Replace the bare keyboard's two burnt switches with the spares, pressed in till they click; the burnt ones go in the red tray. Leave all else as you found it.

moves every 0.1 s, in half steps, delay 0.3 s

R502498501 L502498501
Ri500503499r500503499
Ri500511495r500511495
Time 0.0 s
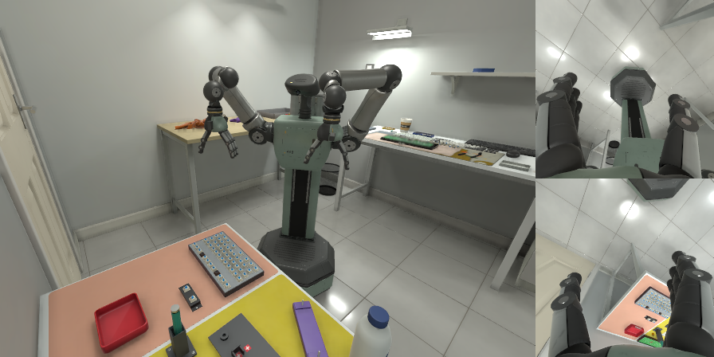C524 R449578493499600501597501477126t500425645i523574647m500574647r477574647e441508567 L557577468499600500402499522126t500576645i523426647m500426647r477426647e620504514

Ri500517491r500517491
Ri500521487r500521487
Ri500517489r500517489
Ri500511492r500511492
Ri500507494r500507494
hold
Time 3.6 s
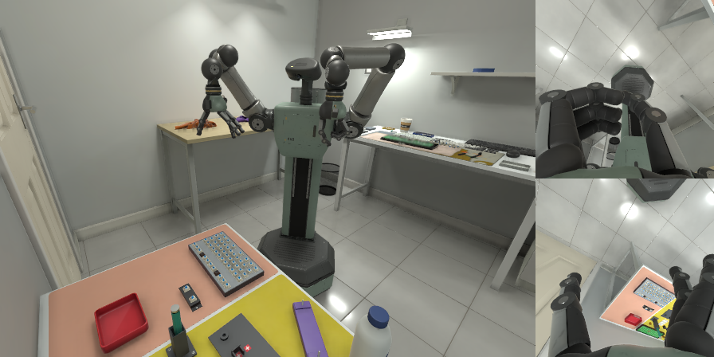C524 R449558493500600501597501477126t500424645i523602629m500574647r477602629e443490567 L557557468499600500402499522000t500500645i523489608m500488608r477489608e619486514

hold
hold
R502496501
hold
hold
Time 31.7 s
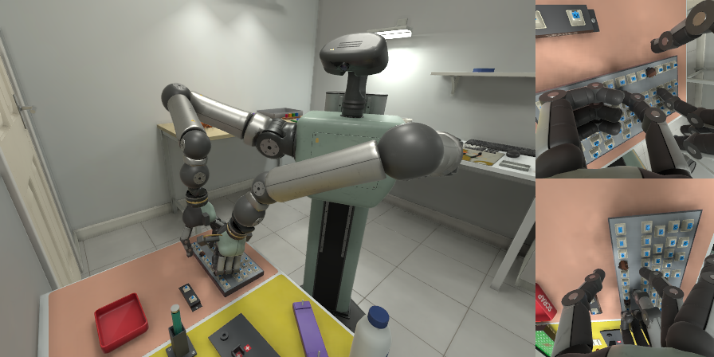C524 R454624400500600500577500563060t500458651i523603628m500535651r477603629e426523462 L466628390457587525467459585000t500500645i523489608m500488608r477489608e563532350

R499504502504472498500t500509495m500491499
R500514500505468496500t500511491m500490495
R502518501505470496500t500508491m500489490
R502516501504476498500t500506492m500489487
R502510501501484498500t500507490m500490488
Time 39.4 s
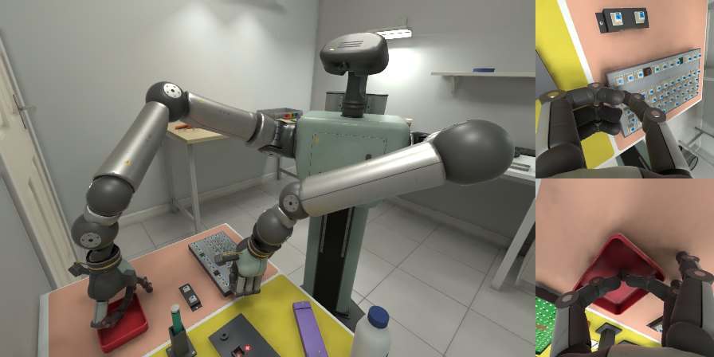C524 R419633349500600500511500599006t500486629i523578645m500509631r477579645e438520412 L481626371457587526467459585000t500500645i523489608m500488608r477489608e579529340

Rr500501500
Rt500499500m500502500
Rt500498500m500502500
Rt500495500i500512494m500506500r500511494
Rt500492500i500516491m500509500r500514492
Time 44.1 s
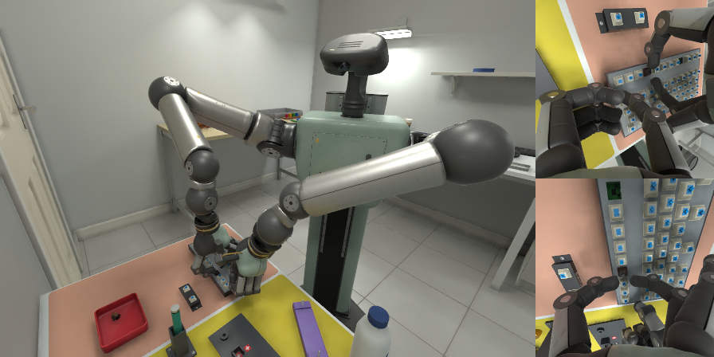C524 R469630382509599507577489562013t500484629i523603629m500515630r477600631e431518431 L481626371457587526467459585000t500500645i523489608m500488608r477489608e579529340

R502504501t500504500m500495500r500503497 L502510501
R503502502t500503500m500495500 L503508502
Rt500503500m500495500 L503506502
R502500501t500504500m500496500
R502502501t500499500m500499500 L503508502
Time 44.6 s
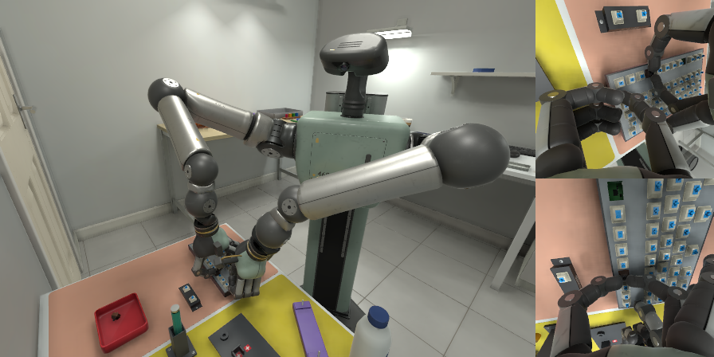C524 R468632382509599507577489562002t500489629i523603629m500509631r477599632e431519431 L481628371457587526467459585000t500500645i523489608m500488608r477489608e578530340

Rt500502498i500498502m500495496r500502498 L504510500t500501501
R502504501i500496504m500494496r500501499 L504512500t500501501
Ri500495504r500501499
Rt500503499r500501499 Lt500501501
hold
Ri500498501
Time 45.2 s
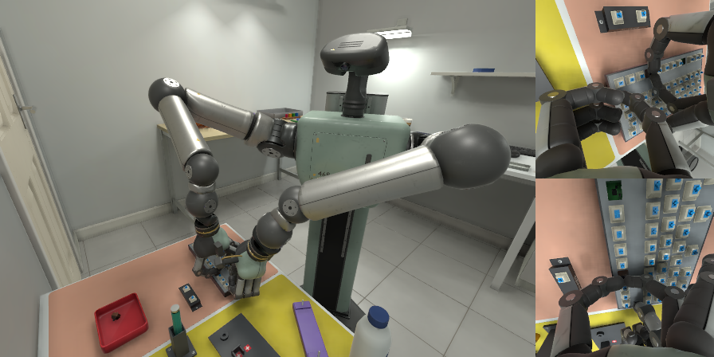C524 R468632382508599507577489563000t500490628i523601630m500506630r477598633e431519431 L481628371457586526468458585000t500500645i523489608m500488608r477489608e578531340

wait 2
R502498501 L503510502
R502496501 L503508502
R502494501 Lt500501502
R502492501
Ri500499501m500493497r500502498
R500494500t500504497m500493496r500501499 L503508502
hold
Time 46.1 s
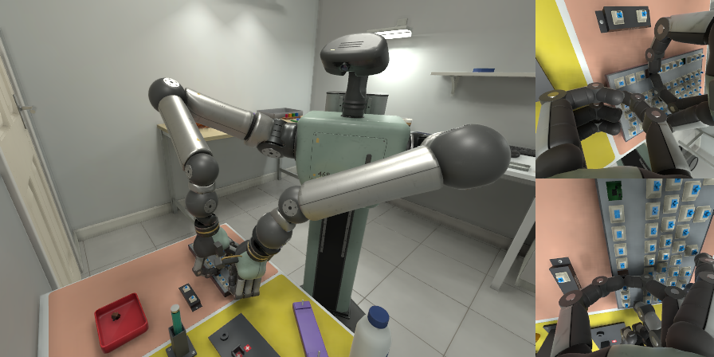C524 R468631382509599507577489563000t500490629i523596634m500506630r477596635e431519431 L481628371457586526467458585000t500500645i523489608m500488608r477489608e578530340

Rt500506497i500497502m500491495
R502498501i500497502m500492496r500502498
Ri500497502m500492495
Rt500506497i500498502m500491494r500502498
Ri500498502m500490494r500503498
Rr500504497 L503508502
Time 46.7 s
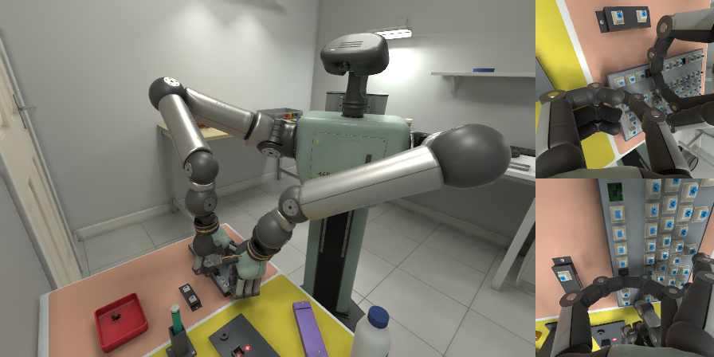C524 R468631382509599507577489563000t500491628i523593636m500504630r477593637e431518431 L481628371457586526467458585000t500500645i523489608m500488608r477489608e578530340

R502500501t500503498i500501499m500494496r500507495 L503504502t500502501
Rt500497500i500508494m500503499r500507494 L503500502
R503494502499500502500t500492501i500511491m500510501r500507494 L503494502
R503482502497500505500t500492501i500510492m500510501r500506495 L503490502
R503470502492500509500m500508501 L502488501t500500499
R506466501491500511500t500497500e503486511 L503490502t500499499
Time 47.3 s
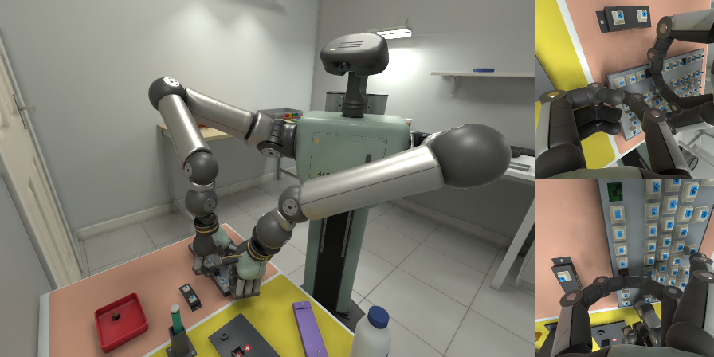C524 R468631382509599507577489563000t500491628i523593637m500505630r477597634e431519431 L481628371457587526467459585000t500500646i523489608m500488608r477489608e578530340

R506472501492500509500t500499500m500501500e502492508
R503480502494500506500 L502498501
R502490501498500503500
hold
hold
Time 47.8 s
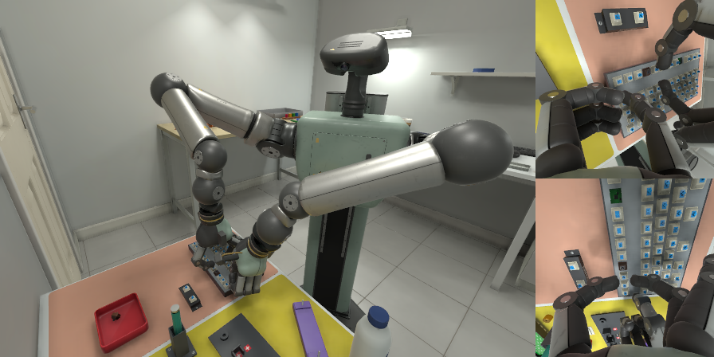C524 R469625382501600501578498563014t500484629i523603629m500515631r477603629e431515434 L481626371457587526467459585000t500500645i523489608m500488608r477489608e579529340

hold
Rt500498502m500502502
Rt500486512m500514511
Rt500467518m500536518
Rt500452515m500548514
Rt500456506m500544504
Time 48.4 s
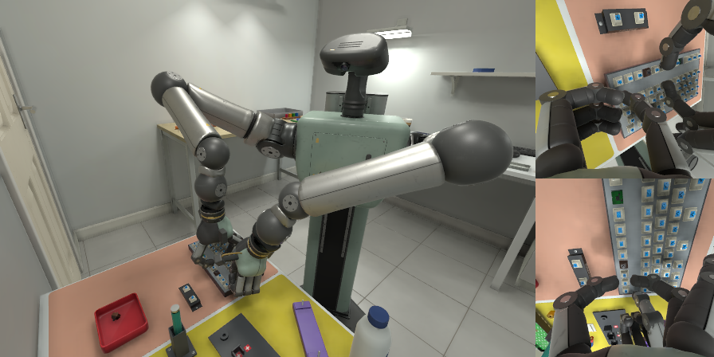C524 R469624382500600500578500563014t500483629i523603629m500515631r477603629e432515435 L481626371457587526467459585000t500500645i523489608m500488608r477489608e579529340

Rt500468499m500527498
Rt500483496
hold
Rt500497499
Rt500501499i500501499m500499500r500501498
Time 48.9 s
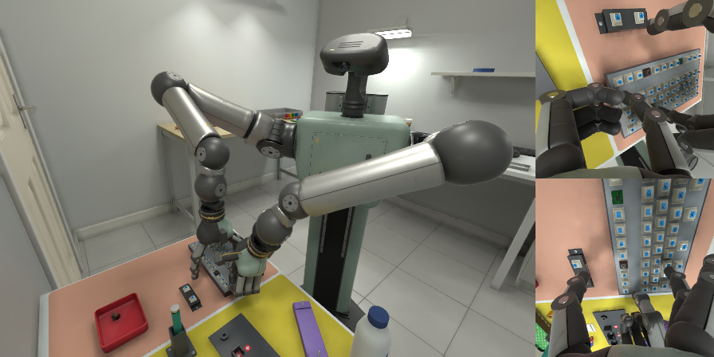C524 R469624382500600500578500563120t500432647i523603629m500570648r477603629e432515435 L481626371457587526467459585000t500500645i523489608m500488608r477489608e579529340

Rt500514504m500485504
Rt500524507m500485505r500502498
Rt500524506m500484504r500505495
Rt500523505m500484503r500505495
Rt500517502m500484502
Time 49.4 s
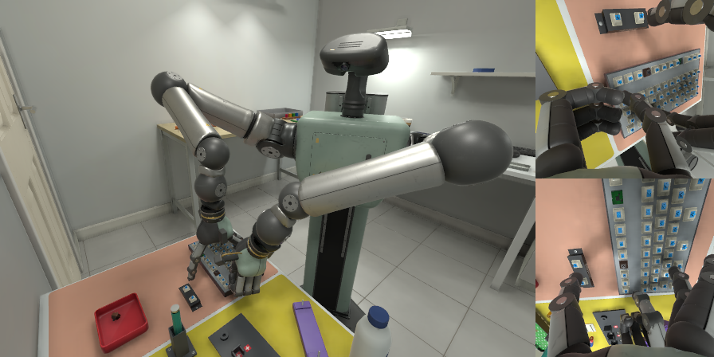C524 R469624382500600500578500563124t500429646i523603628m500570648r477602630e432515435 L481626371457587526467459585000t500500645i523489608m500488608r477489608e579529340

Rt500512500m500484501r500503497
Rt500508499m500484500
Rt500508499m500485500
Rt500510498m500488499r500502498
Rt500511497m500491498
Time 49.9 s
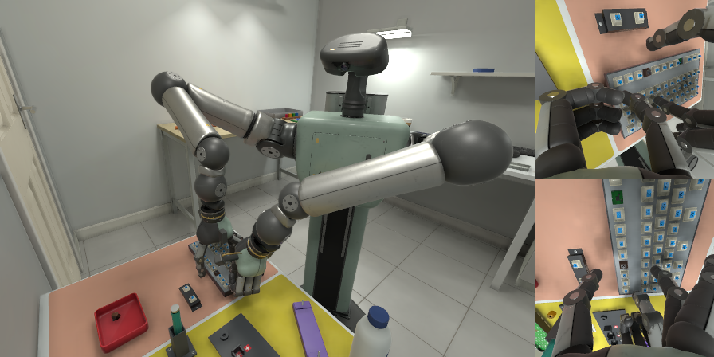C524 R469624382500600500578500563070t500457653i523604628m500545653r477603629e432515435 L481626371457587526467459585000t500500645i523489608m500488608r477489608e579529340

Rt500510497m500494498
Rt500510496m500495498
R502504501t500514495i500499501m500487495r500499501 L502502501
R502512501t500508496m500491496 L502508501
R502520501 L501512503
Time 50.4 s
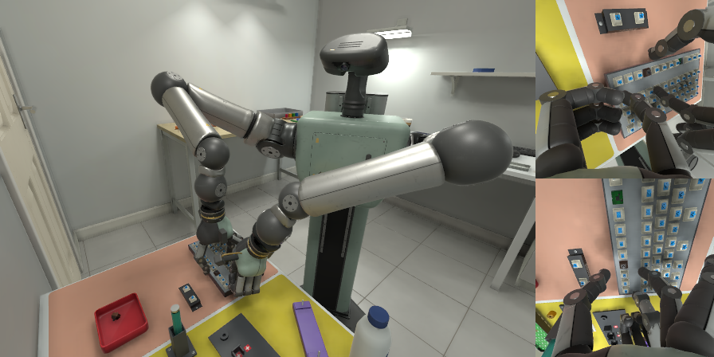C524 R469624382500600500578500563039t500470650i523604628m500527651r477604628e432515435 L481626371457587526467459585000t500500645i523489608m500488608r477489608e579529340

R503520499 L501508503
R502516501 L502504501
R503514502 L504506500
R502516501
R502518501m500501500
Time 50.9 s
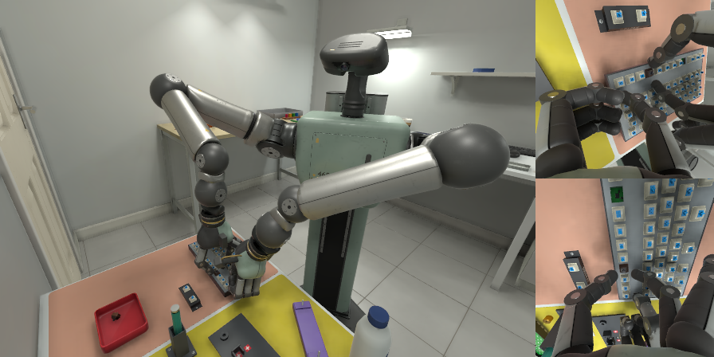C524 R469627382500600500578500563019t500481645i523603629m500517647r477603629e431516432 L481628371457587526467459585000t500500645i523489608m500488608r477489608e578530340

R500520500
Rt500501500m500502502
Rt500505499i500498502m500495500r500498502
Rt500510497i500494505m500487497r500495504
Rt500515494m500478492r500493506
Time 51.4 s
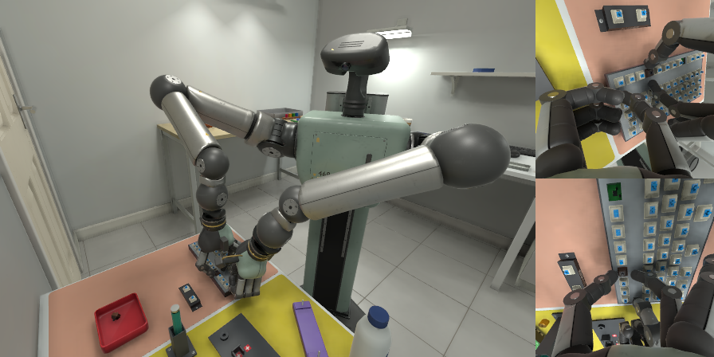C524 R469630382500600500578500563018t500481644i523603629m500516644r477603629e431517431 L481628372457586526467458585000t500500645i523489608m500488608r477489608e578531340

Rt500519491i500494505m500474487r500493505 Lt500499501
Rt500519491i500494505m500474486r500494505
Ri500494505r500494505
Ri500493505r500493505
Rm500474486 L501508498
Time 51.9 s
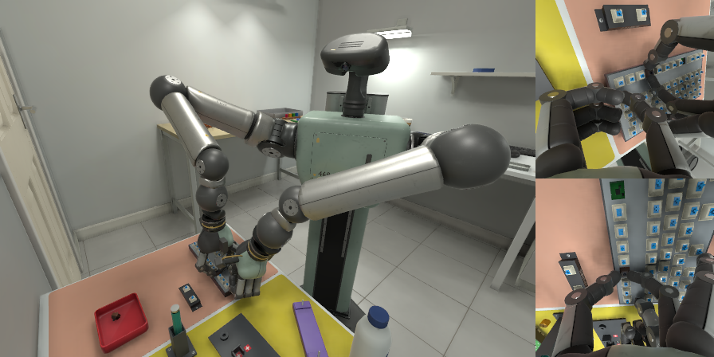C524 R469630382499600499578501563008t500485643i523597634m500511643r477597634e431517431 L481628372457586526467458585000t500500645i523489608m500488608r477489608e578531340

hold
Ri500493505r500493505
Lt500499500
L502508501
Rt500520491i500495503
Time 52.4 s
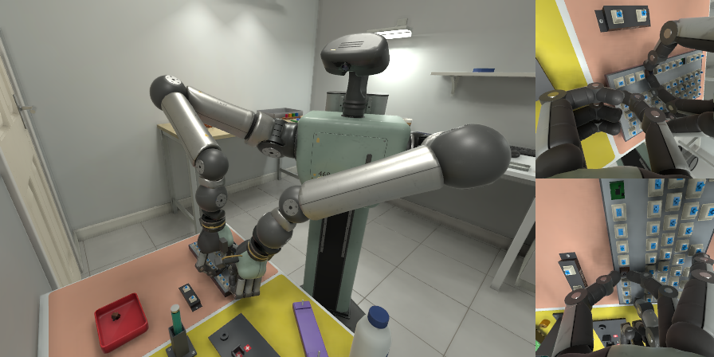C524 R469630382500600500578500563007t500485643i523594636m500510643r477595636e431518431 L481628371457586526468458585000t500500646i523489608m500488608r477489608e578531340

Lt500499499
hold
Ri500493504
hold
hold
Ri500511491r500510491
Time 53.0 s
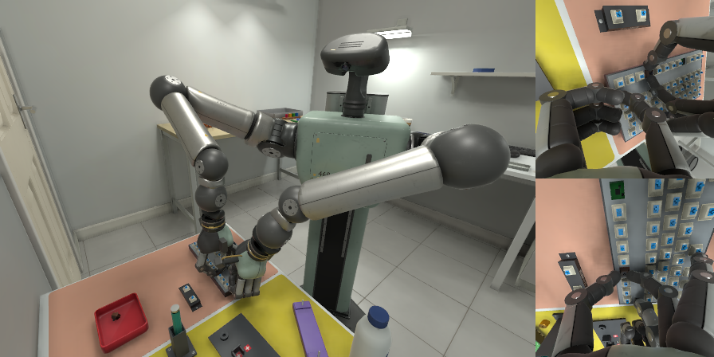C524 R469630382500600500578500563007t500485643i523591638m500510643r477594636e431518431 L481628372457586526468458585000t500500645i523489608m500488608r477489608e578531340

Ri500513490r500512489
Ri500513490r500512489
Ri500510491r500504497 Lt500499501
Ri500504496r500497503
Ri500501500r500497503
Ri500498502r500498502
hold
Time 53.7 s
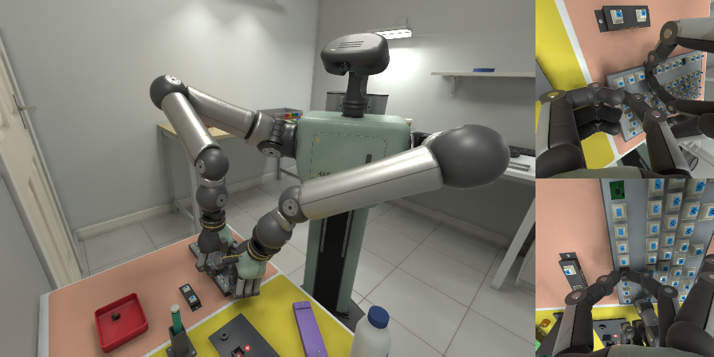C524 R469630382499600499578501563007t500485643i523603628m500510643r477606626e431517431 L481628372457586526467458585000t500500645i523489608m500488608r477489608e578531340

hold
R502510504i500502498
R502506504 Lt500501500
R502502504
R502500504 L503510499
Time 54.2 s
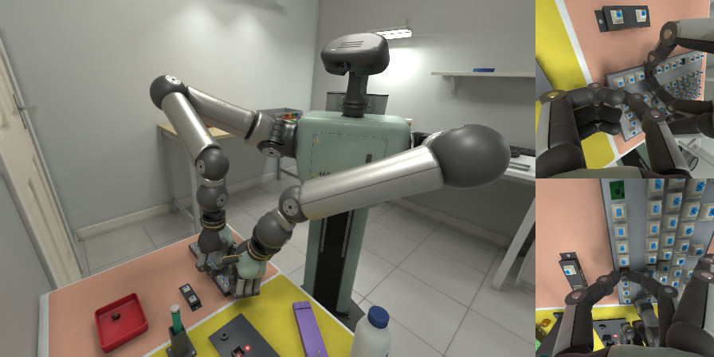C524 R469630382499600499578501563007t500485643i523600631m500510643r477602630e431517431 L481628372457586526467458585000t500500645i523489608m500488608r477489608e578531340

R502496504i500502498 L503514499
R502492504 L504518500t500499500
R501490503m500476486 L505520499
R502488501 L505524499
R502490501t500514492m500482488 L505526499
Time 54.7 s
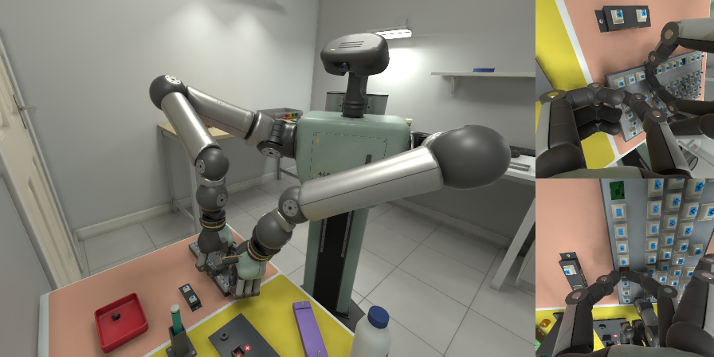C524 R469630382500600500578501563006t500485643i523601630m500509643r477602629e431517431 L481628371457586526468458585000t500501645i523489608m500488608r477489608e578531340

R502494501t500512494 L505530499t500498501
R500496500t500513493
R501496498i500504497 L506532497
Rt500513493i500504496r500501499 Lt500497501
Ri500503497
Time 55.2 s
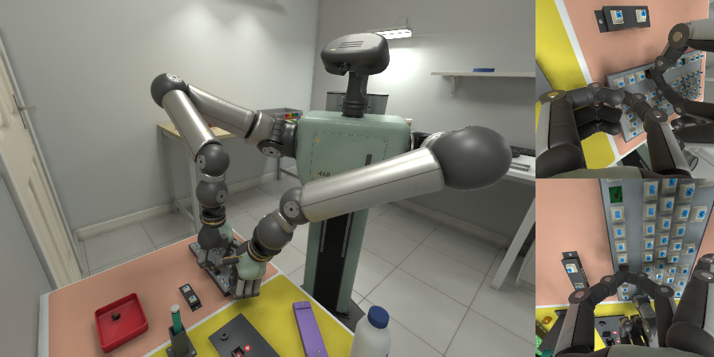C524 R469627382500600500578500563000t500492640i523601631m500503641r477602629e431516432 L481628371456586526468458585000t500501644i523489608m500488608r477489608e579531339

Ri500501499r500502498
Lt500496501
hold
hold
R498500499r500503497 Lt500496500
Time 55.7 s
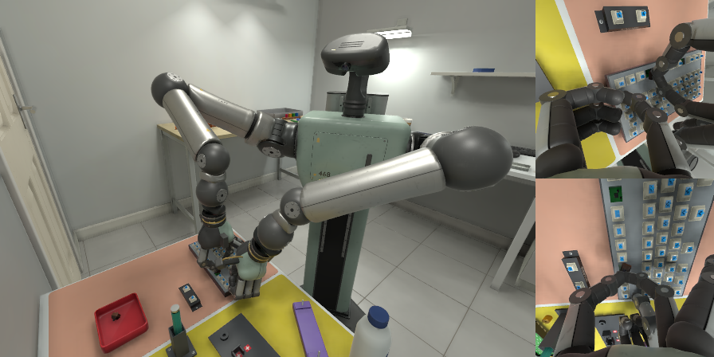C524 R469627382500600500578500563000t500493640i523604628m500503641r477602629e432516432 L481628371456586527468457585000t500501645i523489608m500488608r477489608e579531339

R497502498
Lt500495500
Rr500502498
hold
hold
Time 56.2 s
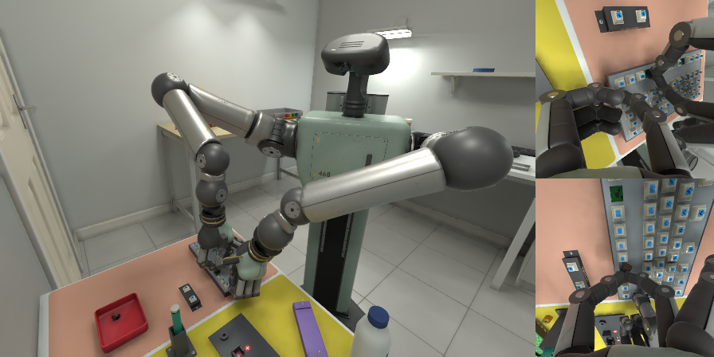C524 R469627382500600500578500563000t500493640i523604628m500504641r477603628e432516432 L481628371456586527468457585000t500501645i523489608m500488608r477489608e579531339

R500494500 L503526499
R500490500 L502518501
R500486500 L502510501
R500486500 L502506501t500496499
R502486501 L502502501
R503490502 L503500502
hold
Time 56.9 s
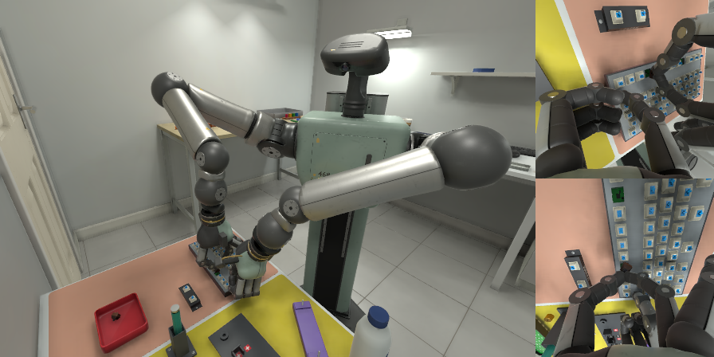C524 R468626382500600500578500563000t500493640i523604628m500504641r477604628e432515433 L481628371457586527468458585000t500499646i523489608m500488608r477489608e579531340

hold
Lt500498499
hold
L503500499
Lt500499498
hold
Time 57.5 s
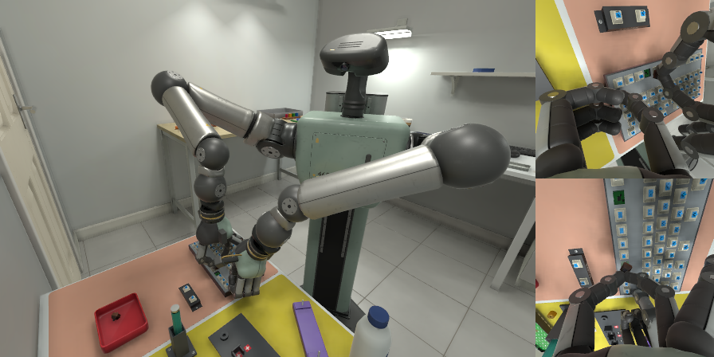C524 R468624382500600500578500563000t500493640i523604628m500504641r477604628e432514434 L481628372457587526467459585000t500497645i523489608m500488608r477489608e578530340

R503498502
Lt500503501
hold
Lt500503501
Lt500502501
Rt500508496m500484491
Rt500490506m500503504r500501499
